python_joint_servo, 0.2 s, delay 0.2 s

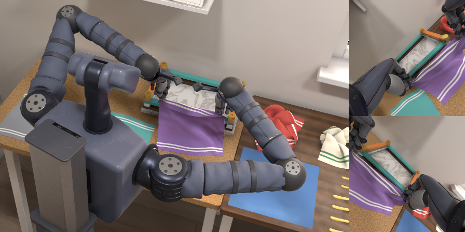R joints 93 58 -75 122 -104 75 -139, 495 -169 961, 1 0 -100, 91 42 1, 0, tips 15 44 122, 22 47 125, 5 49 126, -13 47 122, -28 49 109. L joints 115 24 -96 123 75 -90 103, 446 28 962, 1 1 -100, -100 -8 -1, 0, tips 16 -34 124, 20 -47 125, 3 -45 125, -12 -47 122, -28 -49 109. Torso joints 564. Base. Camera -729 -630 2144, 65 33 -69, 52 -85 8
right.servo_j([1.616, 1.007, -1.311, 2.128, -1.816, 1.304, -2.428])
right.gripper.move(0.000)
right.move_thumb(0.015, 0.044, 0.122)
right.move_index(0.022, 0.047, 0.125)
right.move_middle(0.005, 0.049, 0.126)
right.move_ring(-0.013, 0.047, 0.122)
right.move_little(-0.028, 0.049, 0.109)
left.servo_j([2.015, 0.418, -1.679, 2.140, 1.315, -1.568, 1.803])
left.gripper.move(0.000)
left.move_thumb(0.016, -0.034, 0.124)
left.move_index(0.020, -0.047, 0.125)
left.move_middle(0.003, -0.045, 0.125)
left.move_ring(-0.012, -0.047, 0.122)
left.move_little(-0.028, -0.049, 0.109)
torso.move(0.564)
base.move(0.000, 0.000, 0.000)

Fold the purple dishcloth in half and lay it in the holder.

right.servo_j([1.688, 0.951, -1.285, 2.071, -1.743, 1.376, -2.436])
right.move_thumb(0.019, 0.065, 0.112)
right.move_index(0.019, 0.033, 0.117)
right.move_middle(0.005, 0.039, 0.121)
left.servo_j([2.063, 0.451, -1.625, 2.110, 1.399, -1.589, 1.731])
left.move_thumb(0.018, -0.058, 0.113)
left.move_index(0.019, -0.032, 0.118)
left.move_middle(0.005, -0.039, 0.121)
